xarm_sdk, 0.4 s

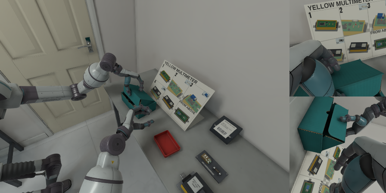R 803 -179 951, 96 -11 -27, 16 97 20, 34, tips 22 31 153, 30 85 155, 6 85 155. L 836 60 943, 3 -42 -91, -99 -13 3, 66, tips 22 -12 154, 29 -96 155, 7 -100 154. Base. Camera 567 -559 1516, 35 64 -68, 88 -47 1
right.set_servo_cartesian([803.0, -179.0, 950.7, 143.1, 70.4, 135.2])
right.set_gripper_position(242)
right.move_thumb(21.9, 30.7, 153.4)
right.move_index(30.4, 84.9, 154.7)
right.move_middle(5.7, 85.0, 154.8)
left.set_servo_cartesian([836.3, 59.9, 943.4, 178.1, -25.0, -81.8])
left.set_gripper_position(471)
left.move_thumb(21.5, -11.7, 153.6)
left.move_index(29.4, -96.4, 154.6)
left.move_middle(6.5, -99.9, 153.5)
base.move(0.0, 0.0, 0.0)

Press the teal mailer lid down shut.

right.set_servo_cartesian([856.5, -223.5, 959.8, 141.8, 55.9, 125.2])
right.set_gripper_position(245)
right.move_thumb(21.7, 29.8, 153.4)
right.move_index(30.4, 84.3, 154.9)
right.move_middle(5.7, 85.1, 154.8)
left.set_servo_cartesian([835.3, 58.5, 928.1, 182.2, -25.0, -83.5])
left.set_gripper_position(379)
left.move_thumb(21.4, -19.6, 153.5)
left.move_index(29.4, -93.0, 154.6)
left.move_middle(5.5, -99.6, 154.4)
base.move(0.1, -0.1, 0.0)
